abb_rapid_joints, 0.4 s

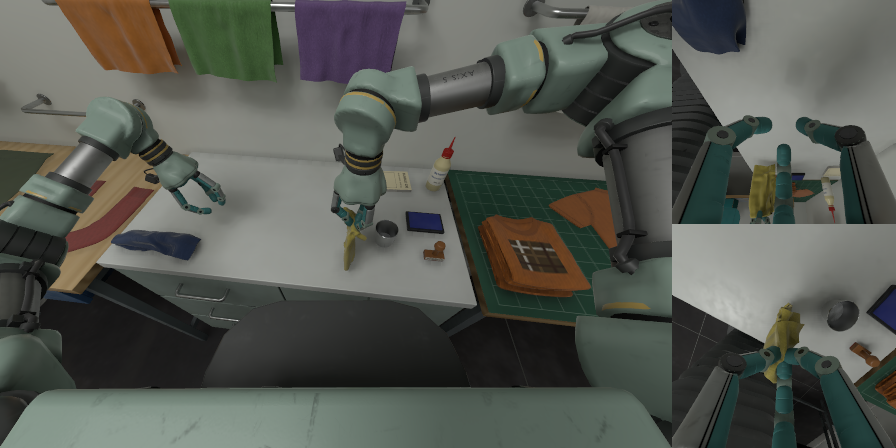R joints 111 20 -104 114 -102 91 -22, 407 -43 592, 0 0 -100, -9 -100 0, 0, tips 0 -12 147, 6 4 146, -5 4 146. L joints 63 52 -47 81 136 -125 -86, 525 334 529, -4 -38 -92, 91 37 -19, 32, tips 0 24 147, 21 -12 147, -21 -12 147. Torso joints 346. Base. Head 0 52. Camera 101 1 973, 62 0 -79, 0 -100 0
T_ROB_R: MoveAbsJ [110.8,20.5,-104.0,114.5,-101.7,91.0,-22.0], vmax, fine, tool0;
T_ROB_R: g_MoveTo 0.4;
T_ROB_R: Set_thumb [0.0,-11.6,146.6];
T_ROB_R: Set_index [5.7,3.8,146.3];
T_ROB_R: Set_middle [-5.1,3.5,146.2];
T_ROB_L: MoveAbsJ [63.2,51.6,-47.4,81.2,135.6,-125.1,-86.4], vmax, fine, tool0;
T_ROB_L: g_MoveTo 32.2;
T_ROB_L: Set_thumb [0.0,24.2,146.8];
T_ROB_L: Set_index [20.8,-12.2,146.9];
T_ROB_L: Set_middle [-20.7,-12.1,147.0];
Set_torso [346.1];
Set_base [0.0,0.0,0.0];
Set_head [-0.1,51.7];

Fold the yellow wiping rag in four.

T_ROB_R: MoveAbsJ [110.9,20.6,-104.0,114.7,-101.6,91.1,-22.0], vmax, fine, tool0;
T_ROB_R: g_MoveTo 10.7;
T_ROB_R: Set_thumb [0.0,6.0,137.0];
T_ROB_R: Set_index [-14.5,-8.6,131.1];
T_ROB_R: Set_middle [14.9,-8.5,131.0];
T_ROB_L: g_MoveTo 32.4;
T_ROB_L: Set_thumb [0.0,24.3,146.8];
T_ROB_L: Set_index [20.6,-11.7,147.1];
T_ROB_L: Set_middle [-20.6,-11.6,147.2];
Set_base [0.0,0.2,0.0];
